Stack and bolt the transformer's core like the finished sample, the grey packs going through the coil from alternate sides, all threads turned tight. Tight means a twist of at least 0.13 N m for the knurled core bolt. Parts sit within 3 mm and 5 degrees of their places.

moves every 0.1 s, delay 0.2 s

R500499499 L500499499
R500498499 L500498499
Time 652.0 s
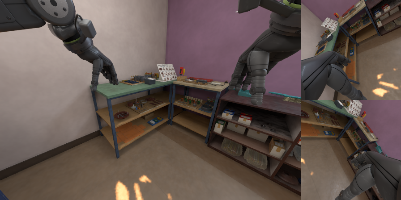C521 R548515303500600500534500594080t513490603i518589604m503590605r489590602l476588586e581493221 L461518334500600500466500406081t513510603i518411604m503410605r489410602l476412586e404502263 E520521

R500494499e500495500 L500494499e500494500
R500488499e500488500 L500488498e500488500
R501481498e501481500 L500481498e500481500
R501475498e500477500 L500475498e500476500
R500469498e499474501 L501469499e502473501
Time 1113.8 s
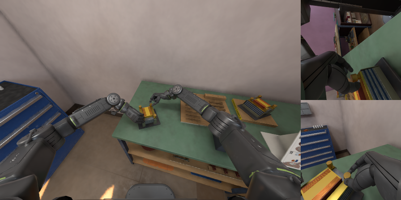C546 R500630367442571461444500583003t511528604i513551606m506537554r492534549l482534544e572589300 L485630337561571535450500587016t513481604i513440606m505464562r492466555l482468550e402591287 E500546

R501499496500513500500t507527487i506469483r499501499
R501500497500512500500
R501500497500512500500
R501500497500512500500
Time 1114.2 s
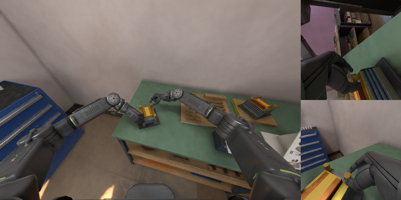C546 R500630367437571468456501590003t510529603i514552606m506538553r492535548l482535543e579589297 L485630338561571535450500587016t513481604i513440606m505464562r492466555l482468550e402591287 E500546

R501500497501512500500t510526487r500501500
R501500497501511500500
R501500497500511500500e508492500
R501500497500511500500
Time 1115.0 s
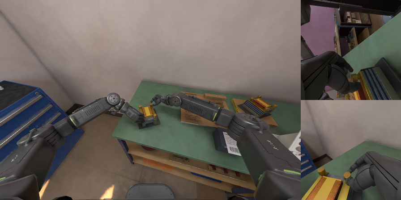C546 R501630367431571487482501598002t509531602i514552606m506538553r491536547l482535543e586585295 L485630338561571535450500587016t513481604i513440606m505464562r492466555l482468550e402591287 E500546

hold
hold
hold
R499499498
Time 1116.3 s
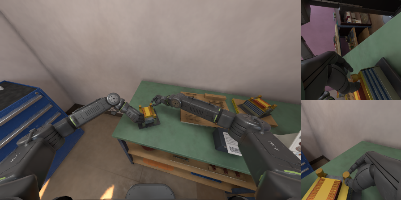C546 R501630367430571490486501599004t511529603i513553606m506538553r491536547l482535543e586586295 L485630338561571535450500587016t513481604i513440606m505464562r492466555l482468550e402591287 E500546

Rt502492500i500506499m500499502r500499502l500500501
Rt502491501i500507499m500500505r500498503l500499503
Rt501493501i500505500m500500505r500497504l501498504
Ri500501500m500500505r500499505l501499504
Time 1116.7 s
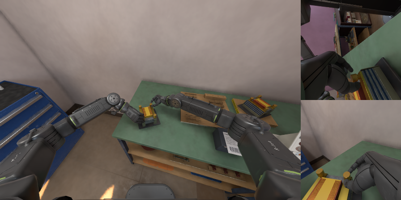C546 R501630367430571490486501599008t511526603i513556605m506538553r491536548l482535543e586586295 L485630338561571535450500587016t513481604i513440606m505464562r492466555l482468550e402591287 E500546

Rm500499504l500500503
Rm500499504r500501503l500500502
Rr500500502
Rl500500501
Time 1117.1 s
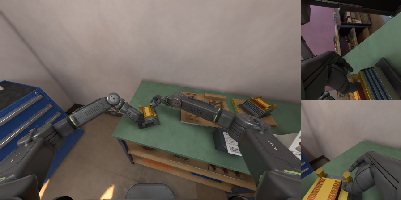C546 R501630367430571490486501599017t512519604i513560605m506537560r491534553l482533548e586586295 L485630338561571535450500587016t513481604i513440606m505464562r492466555l482468550e402591287 E500546

Rr500500501l500500501
hold
L500499499
R499493498 L501493500
R499486498 L503486501
R502477495501501497500 L504480501499497501500
R506472490502503494500 L504477500498493501500
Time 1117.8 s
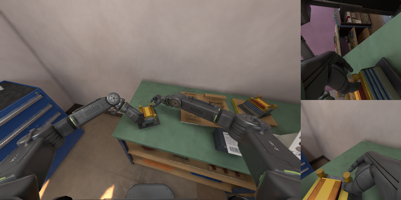C546 R501630367430571490486501599017t512519604i513560605m506537562r492534555l482533550e587586295 L485630338561571535450500587016t513481604i513440606m505464562r492466555l482468550e402591287 E500546

R513469480503505490500 L504479500496487501500
R521467471505507488500 L503484499494483501500
R527467461507510490500 L503488499492480501500
R532469455509512494500 L502490500491479501500
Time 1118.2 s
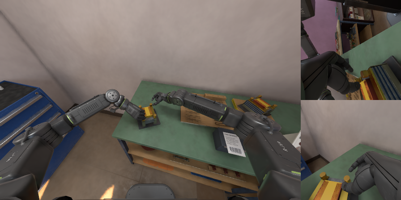C546 R503621363435576494490499599017t512519604i513560605m506537562r492534555l482533550e591582294 L487623338557573539442502581016t513481604i513440606m505464562r492466555l482468550e401589287 E500546

R530474454510512503500 L502490500490479500500
R527480457511510510500 L501490501490479499500e491492497
R521487463510507516500 L500490501489479498500
R515493469510504519500 L499491501489479497500
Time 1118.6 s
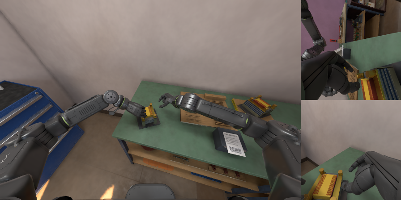C546 R512612352440580508502491600017t512519604i513560605m506537562r492534555l482533550e603581284 L487620339547577543426508567016t513481604i513440606m505464562r492466555l482468550e398587286 E500546

R510498475508501521500 L497492502489479496500
R507502479508498522500 L497492502489479496500
R504505483507496522500 L497493502488480495500
R502508485507495522500 L497493502488480495500
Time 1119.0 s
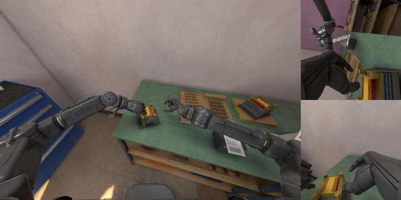C546 R518607341425562522512480597017t512519604i513560605m506537562r492534555l482533550e611585269 L486617340538582543411519542016t513481604i513440606m505464562r492466555l482468550e394585285 E500546

R499511489505493521500 L497494503488481494500
R497514492504491520500 L496494504488481494500
R494516497502488519500 L496495504488481493500
R491518501500486517500 L496496504487481492500
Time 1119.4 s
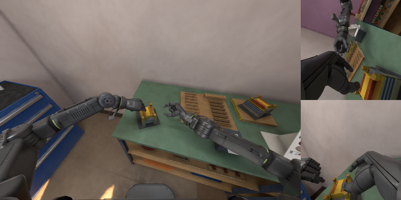C546 R518609336411540521511476596017t512519604i513560605m506537562r492534555l482533550e612594258 L485615341533586539406529517016t513481604i513440606m505464562r492466555l482468550e392583283 E500546

R488519506497483513500 L496497505487481492500
R486519509494481508500 L496497505487482491500
R485518512492480504500e491485544 L496498505487482491500
R486517514491480499500e489480547 L496498505487482491500
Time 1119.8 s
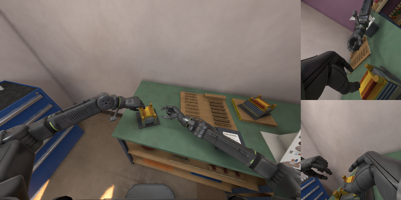C546 R515615337403522504499477597017t512519604i513560605m506537562r492534555l482533550e607601257 L484613343533589533408537491016t513481604i513440606m505464562r492466555l482468550e390583282 E500546

R487515514490482496500e488477547 L496499506487482491500
R488513514490483493500e486475545 L496499506487482490500
R490510512491486493500e487476539 L496500507487483490500
R492508510492488493500e486480533 L497501507487483490500
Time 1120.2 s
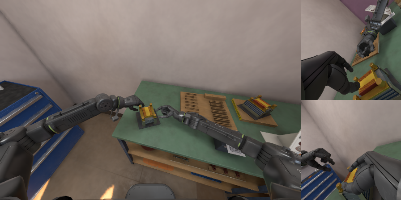C546 R510621341404521480477488597017t512519604i513560605m506537562r492534555l482533550e604596271 L483613345536590526416543466016t513481604i513440606m505464562r492466555l482468550e389583280 E500546

R494505507494491494500 L497502508487483490500
R495503505496494495500 L497502508487483489500
R497502502498496497500 L497503508488483489500
L497503508488483489500
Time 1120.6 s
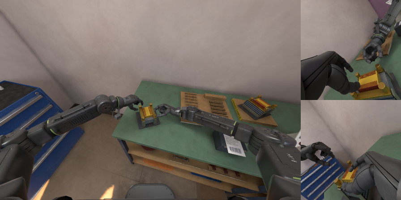C546 R508624343409524466464498593017t512519604i513560605m506537562r492534555l482533550e600589283 L482614347541589520429545446016t513481604i513440606m505464562r492466555l482468550e390585279 E500546

L498504509488483489500
R500499499 L498504509487483489500
L498505509487483489500
L498505509487483490500
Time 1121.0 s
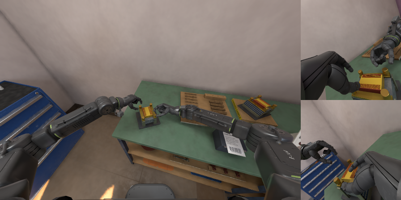C546 R507624344411526462461500592017t512519604i513560605m506537562r492534555l482533550e598587285 L481615350549586516447544427016t513481604i513440606m505464562r492466555l482468550e391590277 E500546

L498506509488482490500
L498506509488482490500
L498506509488482490500
L498506509488482490500
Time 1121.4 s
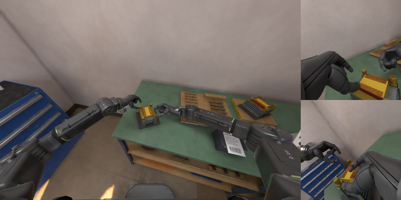C546 R507624344411526462461500592017t512519604i513560605m506537562r492534555l482533550e598587285 L480617354557581513471535411016t513481604i513440606m505464562r492466555l482468550e394596275 E500546

L499507508488481490500
L499508508489481491500
L499507507489480492500
L500507507490480492500
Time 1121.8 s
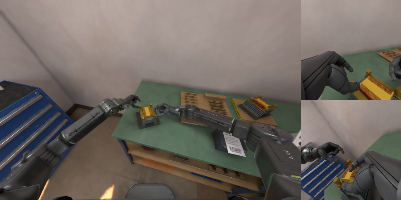C546 R507624344411526462461500592017t512519604i513560605m506537562r492534555l482533550e598587285 L480619357563576515495523403016t513481604i513440606m505464562r492466555l482468550e399603274 E500546

L500507505490480493500e521516498
L500507504491481494500
L500506503492483495500
L501505502494485496500
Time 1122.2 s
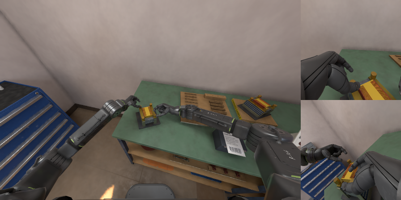C546 R507624344411526462461500592017t512519604i513560605m506537562r492534555l482533550e598587285 L480622360566572520519510402016t513481604i513440606m505464562r492466555l482468550e406610272 E500546

L501504501495488497500
L500502500497491499500
L500501500498495499500
L500501499
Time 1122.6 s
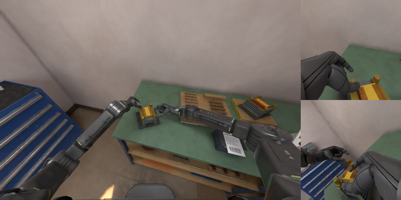C546 R507625344411526462461500592017t512519604i513560605m506537562r492534555l482533550e598587285 L480623361566571526534502406016t513481604i513440606m505464562r492466555l482468550e412614271 E500546

hold
hold
hold
hold
hold
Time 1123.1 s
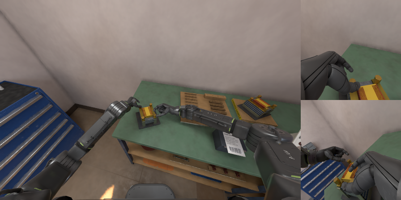C546 R507624344411526462461500592017t512519604i513560605m506537562r492534555l482533550e598587285 L480624362565571527538500408016t513481604i513440606m505464562r492466555l482468550e414615271 E500546

R499500500
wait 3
R500504499 L499503499
R499508499 L499508499
R499512499 L499512499
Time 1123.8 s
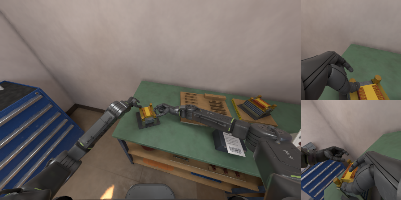C546 R507625344411526462461500592017t512519604i513560605m506537562r492534555l482533550e598587285 L480624362565571527538500408016t513481604i513440606m505464562r492466555l482468550e414615271 E500546

R499513499 L499513499500499500500
R499513499 L499512499
R500511499 L499511499
L499507499
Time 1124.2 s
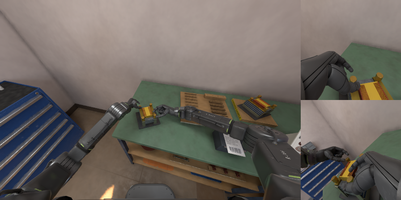C546 R506627345411526462461500592017t512519604i513560605m506537562r492534555l482533550e596589285 L480627362565571527538500408016t513481604i513440606m505464562r492466555l482468550e414615270 E500546

R500503499
hold
hold
hold
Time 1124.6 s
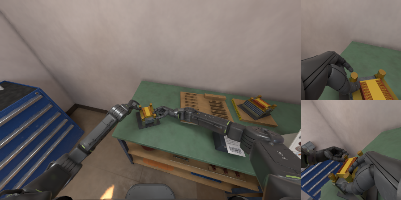C546 R506631345411526462461500592017t512519604i513560605m506537562r492534555l482533550e595591285 L480630362565571528539500408016t513481604i513440606m505464562r492466555l482468550e415616269 E500546

Rt500502500i499499500 Lt500498500i500503500
Rt500504500i499497500 Lt500496500i500506500
Lt500496500
Rt500504500i500496500 Lt500496500i500506500
Ri500496500 Lt500496500i500506500
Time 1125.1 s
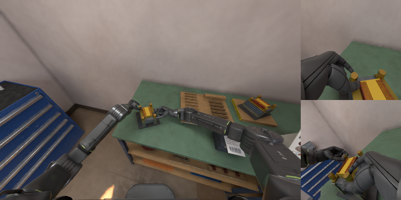C546 R506631344411526462461500592015t512520604i512559605m506537562r492534555l482533550e595591285 L480630362565571528539500408013t513479604i513443606m505464562r492466555l482468550e415616269 E500546

Rt500503500i500496500 Li501506500
Rt500503500i500496500 Lt500496500i500502499
Ri500496500 Lt501490497i502513495m500500499r500500499l500499499
Rt500503500i500501500 Lt502478492i504524489m500500498r500500497l501500498
Rt501509498i502490497m500500499r500500499 Lt504470486i507531483m500500497
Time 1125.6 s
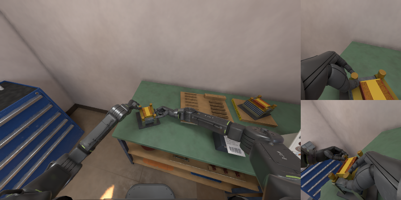C546 R506631345411526462461500592007t512525604i513554605m506537562r492534555l482533550e595591285 L480630362565571528539500408007t513475605i513448606m505464562r492466555l482468550e415616269 E500546

Rt502521492i504479491m500500497r500500497l501500498 Lt503471486l501500498
Rt504529486i506471485 Lt503470486i506531483m500500497r500500498l501500498
R499499499501501501500m500500497 Lr500500498
R499498499501504501500t504528486i505472485m500500497r500500498l501500498 L500499499500504500500m500500497r500500498l500500498
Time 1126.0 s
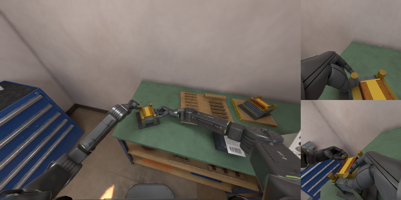C546 R507631344411526462461501592005t513527604i514552605m506537561r492534554l482533549e595591285 L480631362565571528539500408004t513474604i513450605m505464560r492466553l483467548e415616269 E500546

R499499499501508501500r500500498 L500500499500507500500
R500499498500512500500m500500497r500500498l500500498 L500500500500511500500t504471486m500500497r500500498l500500498
R500499497500514500500 L499500500500512500500
R500499497500515500500t504529486i505473486m500500497r500500498l500500498 L499499500500513500500
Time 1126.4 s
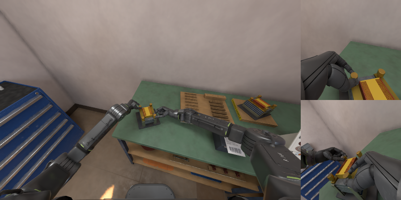C546 R506631345410526466465500594004t512527604i513551604m506537557r492534551l483533547e596592284 L480630362566571526536500407004t513473604i513450605m505463557r492466551l483467546e414615269 E500546

R500499497500515500500 L499499500500513500500m500499498r500499498l500499499
R500499497500515500500 L499499501499513500500
R499499497500514500500i505473486m500501499r500501498l500501499 L500499500499512500500
R499499497500514500500 L500500500500512500500
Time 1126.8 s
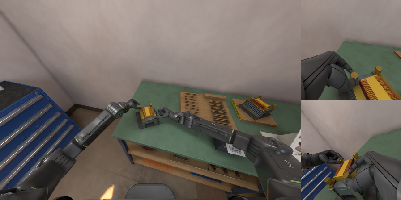C546 R507631344405526483483500598004t512527604i514551605m506537554r492534549l482533544e599595278 L480631362569571515520500402004t513473604i513449606m505463554r492466548l482467544e409611272 E500546

R499499498500513501500 L500500500500512500500
R499499498500512501500 L499499500500512499500
R499499498500512501500 L500499501500512499500
R498499498501511500500 L500499501500512500500
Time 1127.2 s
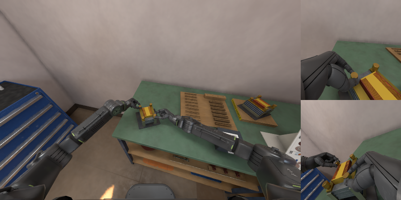C546 R507631344403526497496500600004t512527604i513551605m506538553r492535548l482534544e600600272 L480631362570571506508500400004t513473604i513449606m505462553r492465548l482466544e406607275 E500546

R498499498501511500500 L500499500500513500500
R498499498501511500500 L500499500500513500500
R498499498500511500500 L500499500500513500500
R498499498500511500500 L500499500500513500500
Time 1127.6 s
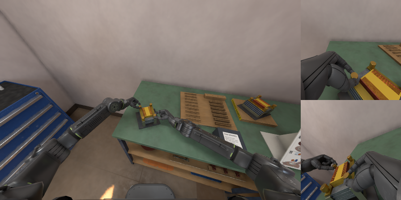C546 R507631344404526511511500599004t512527604i513551605m506538553r492535548l482534544e598606266 L480631362570571494492500400005t513473604i513450606m505462553r492465548l482466544e404603279 E500546

R498499498500511500500 L500499500500513500500
R498499498500511501500 L500499500500513500500
R498499498500511501500t506529486r500501499l500501499 L500499500500513500500
R498499498501512500500e483517484 L500499500500513500500
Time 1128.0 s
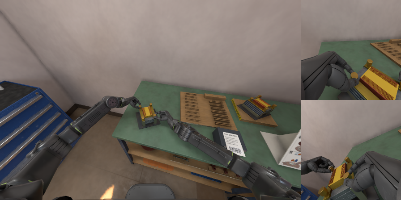C546 R507631344406526522523500597004t512527604i513551605m506538553r492535548l482534544e595611259 L480631362569571484477500403005t513473604i513450606m505462553r492465548l482466544e405601282 E500546

R498499498501512500500 L500499500500514500500
R498499498501512500500 L500499500500514500500
R498499499500512501500 L501499500500514500500
R498499498500513500500 L500499500500514500500
